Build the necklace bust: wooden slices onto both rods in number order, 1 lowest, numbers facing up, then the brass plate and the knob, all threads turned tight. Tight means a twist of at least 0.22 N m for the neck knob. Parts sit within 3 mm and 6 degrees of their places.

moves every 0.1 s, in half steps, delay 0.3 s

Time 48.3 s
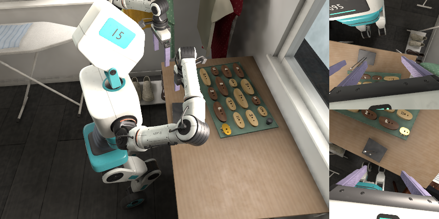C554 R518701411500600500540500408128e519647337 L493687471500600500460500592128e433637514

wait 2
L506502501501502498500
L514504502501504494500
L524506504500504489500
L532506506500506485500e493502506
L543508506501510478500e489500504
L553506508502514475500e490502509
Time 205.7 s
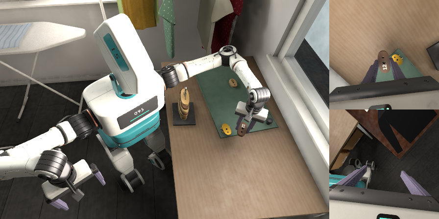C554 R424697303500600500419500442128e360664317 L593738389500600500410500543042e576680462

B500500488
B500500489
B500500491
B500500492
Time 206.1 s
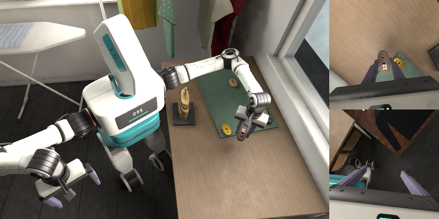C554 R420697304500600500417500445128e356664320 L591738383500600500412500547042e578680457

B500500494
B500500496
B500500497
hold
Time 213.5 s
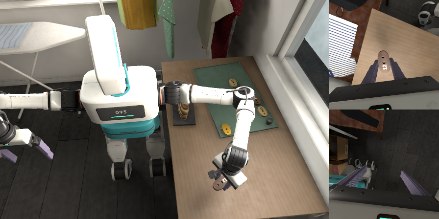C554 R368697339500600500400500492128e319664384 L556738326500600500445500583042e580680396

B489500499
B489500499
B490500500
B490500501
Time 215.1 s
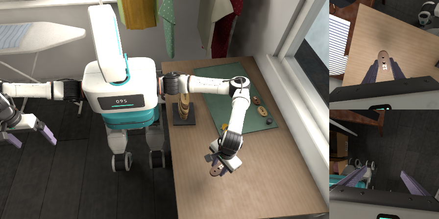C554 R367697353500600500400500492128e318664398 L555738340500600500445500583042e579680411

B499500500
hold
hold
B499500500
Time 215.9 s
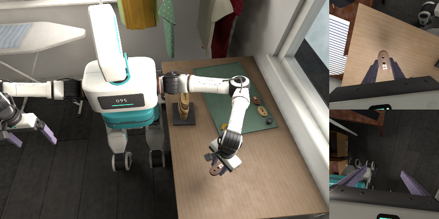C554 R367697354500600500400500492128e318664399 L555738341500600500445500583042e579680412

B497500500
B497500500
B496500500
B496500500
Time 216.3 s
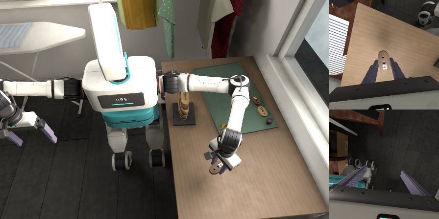C554 R367697355500600500400500492128e318664401 L555738342500600500445500583042e579680413

B496500500
B496500500
B495500500
B495500500
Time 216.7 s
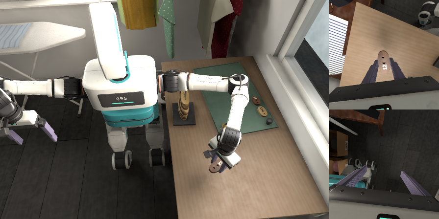C554 R366697357500600500400500492128e318664402 L555738344500600500445500583042e578680415

B495500500
B495500500
B495500500
B495500500
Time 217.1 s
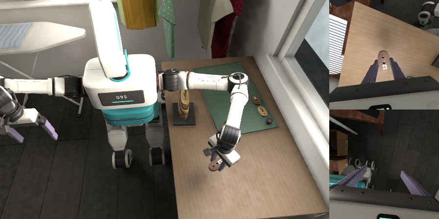C554 R366697359500600500400500492128e318664404 L555738346500600500445500583042e578680417

B495500500
B494500500
B494500500
B494500500
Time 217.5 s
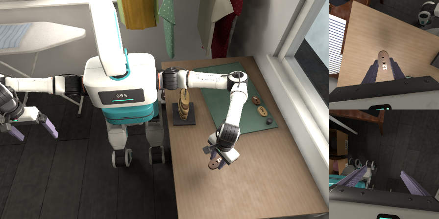C554 R366697361500600500400500492128e318664407 L554738348500600500445500583042e578680419

B495500500
B495500500
B495500500
B495500500
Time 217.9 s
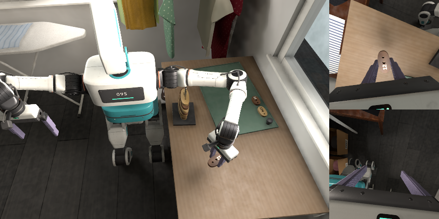C554 R366697364500600500400500492128e317664409 L554738351500600500445500583042e578680421

B495500500
B495500500
B495500500
B496500500
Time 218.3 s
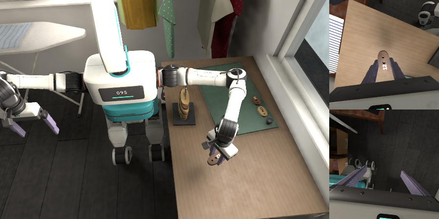C554 R366697365500600500400500492128e317664411 L554738353500600500445500583042e578680424

B496500500
B496500500
B496500500
B496500500
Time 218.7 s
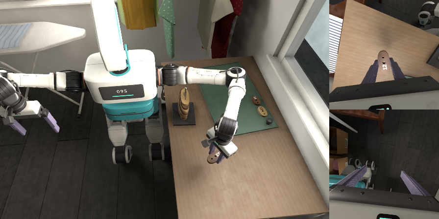C554 R366697367500600500400500492128e317664413 L554738355500600500445500583042e578680425

B497500500
B497500500
hold
B498500500
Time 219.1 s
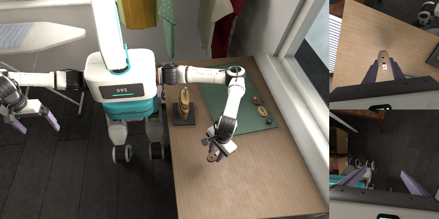C554 R365697369500600500400500492128e317664415 L554738356500600500445500583042e577680427

B498500500
hold
B499500500
hold
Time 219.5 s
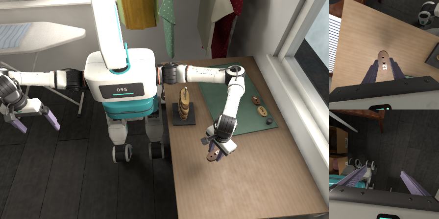C554 R365697370500600500400500492128e317664416 L554738357500600500445500583042e577680428

hold
B495500500
B485500499
B475500499
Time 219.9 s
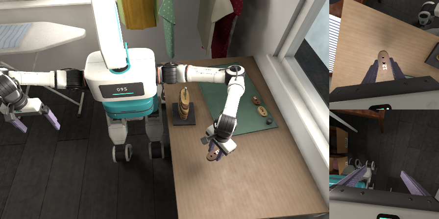C554 R365697370500600500400500492128e317664416 L554738357500600500445500583042e577680428

L500498504 B474500500
B484500501
B496500505
B502500515
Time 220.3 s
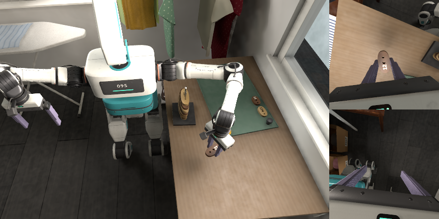C554 R364697379500600500400500492128e316664425 L553738366500600499445500584042e577680437

B502500529
L501500503 B501500542
R502498501 L503500503 B500500553
R503500499 B500500561
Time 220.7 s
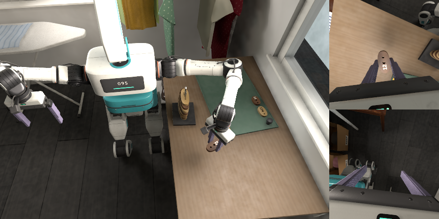C554 R368697376500600500401500487128e318664420 L557738372500600500441500581042e578680444

B499500568
B499500573
R500500500 L499500502 B500500575
B500500575
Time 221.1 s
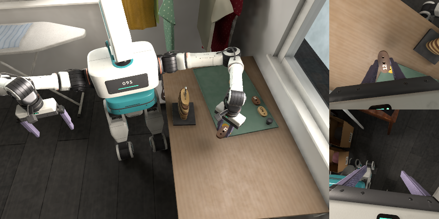C554 R386697365500600500405500470128e328664398 L573738394500600500428500569042e580681469

B500500572
B500500567
B500500559
B500500550
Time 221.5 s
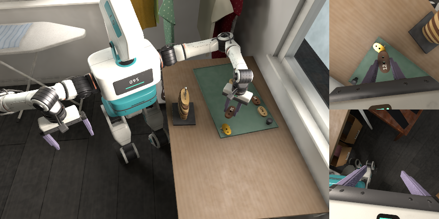C554 R411697355500600500414500449128e347664375 L585738426500600499414500551042e576681500

B500500539
L501498498 B500500527
R498500499 B500500514
R496500500 L499500497
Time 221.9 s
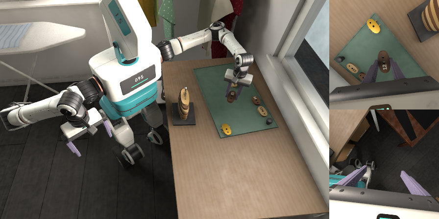C554 R429697351500600500423500436128e362664361 L590738449500600499407500537042e569681521

hold
hold
L500500500
hold
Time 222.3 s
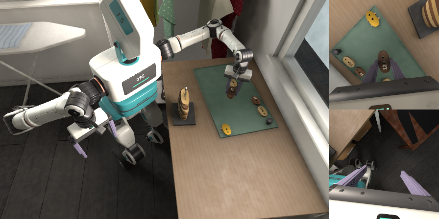C554 R431697351500600500425500434128e365664359 L590738452500600500406500535042e568681523

hold
L488490497500498500500
L472480494500494500500
L454468490500490500500
L440458487500488500500
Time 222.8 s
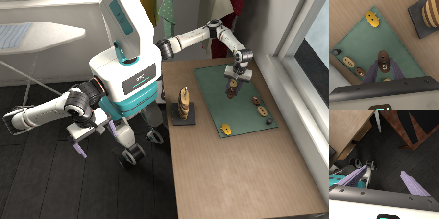C554 R431697351500600500425500434128e365664359 L589737452500600500406500534042e568680523

L429448482500486500500
L423446481501484503500
L420444482501484503500
L420444482501484503500e495460476
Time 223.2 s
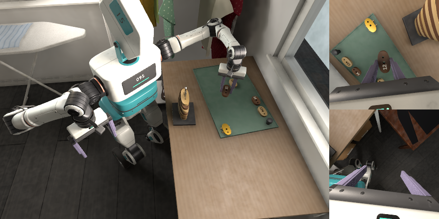C554 R431697351500600500425500434128e365664359 L577728449501600499403501526042e567677522

L419444481500484500500e493454473
L419444479500484500500e492454470
L421444480499484502500e489454466
L422444483501486503500e487454466
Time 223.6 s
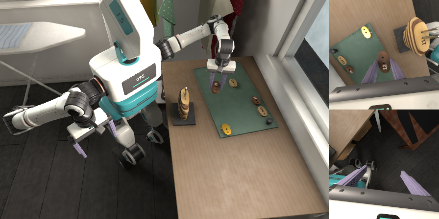C554 R431697351500600500425500434128e365664359 L557715444501600500401501512042e566669517

L427452483501486503500e484456467
L435462484499488502500e484460471
L450484489499492502500
L468504494499494502500
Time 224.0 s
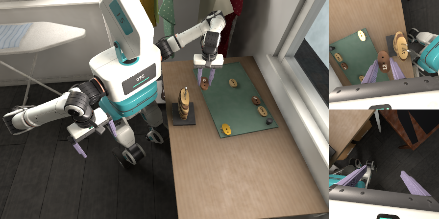C554 R431697351500600500425500434128e365664359 L541704440501600500400501501042e563659509

L486508498
hold
L500500500
hold
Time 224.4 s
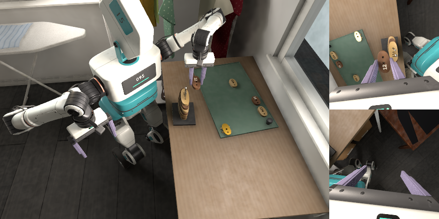C554 R431697351500600500425500434128e365664359 L535703439500600500400500497042e562655507

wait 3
L482500496
L462498492
L448496488
L447498487
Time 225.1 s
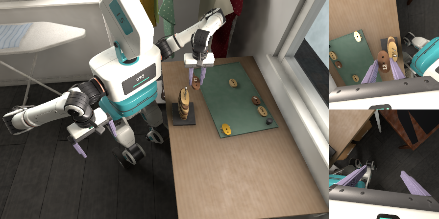C554 R431697351500600500425500434128e365664359 L534703439500600500400500497042e562655506

L462506492
L482512496
L494516499
L500518500
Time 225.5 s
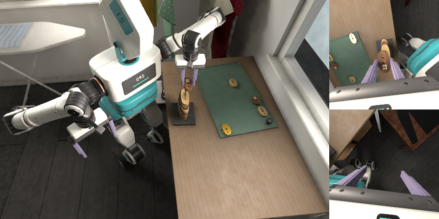C554 R431697351500600500425500434128e365664359 L524703436500600500400500497042e560651501

L500524500
L500530500e502504501
L500542500e504506502
L500550500
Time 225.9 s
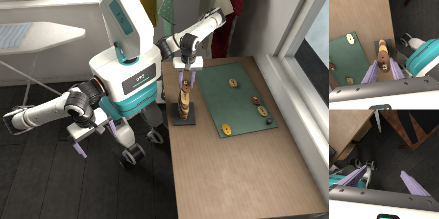C554 R431697351500600500425500434128e365664359 L523707436500600500400500497042e561652500

L500554500
L500552500
L500540500
L500524500500500500513
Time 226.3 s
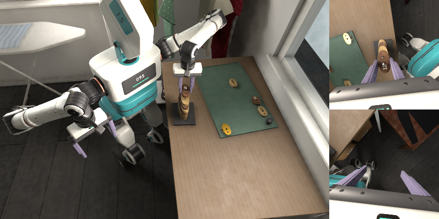C554 R431697351500600500425500434128e365664359 L523719436500600500400500497042e562655500

L500510500
hold
L500500500
hold
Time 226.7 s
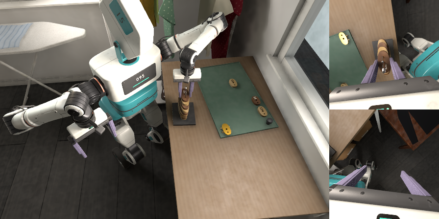C554 R431697351500600500425500434128e365664359 L523724436500600500400500497042e564657500

hold
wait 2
L501484512
L504470526
L520468544
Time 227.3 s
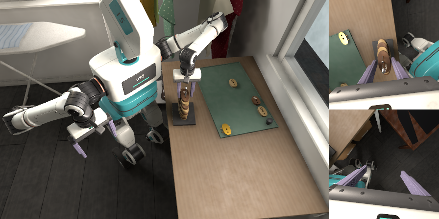C554 R431697351500600500425500434128e365664359 L523724436500600500400500497055e564657500

L543474556
L573486542e505536568
L597496519
L609504505
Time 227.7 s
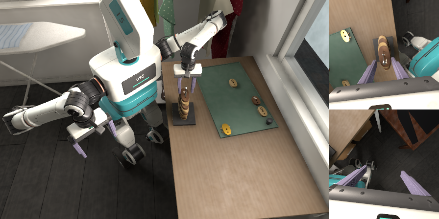C554 R431697351500600500425500434128e365664359 L526718443500600500400500497055e564660510

L611512501501500498500
L611520497497498497500
L609526492495494498500
L606534488493492497500
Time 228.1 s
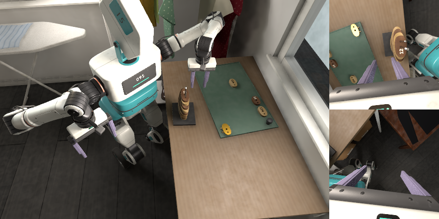C554 R431697351500600500425500434128e365664359 L550718448499600499400499497055e566669519

L605538486493494497500e503520508
L606540484493494497500e503510499
L606540484493494497500e505512494
L606540484493494497500
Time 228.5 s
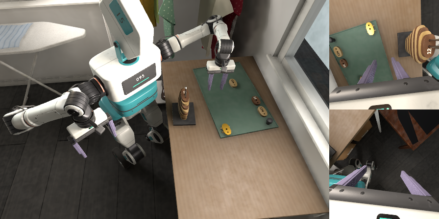C554 R431697351500600500425500434128e365664359 L572725446499600495400499493055e567675522

L606540484491494496497
L606542484492494494500
L606542484494494495500
L607540482493492497500
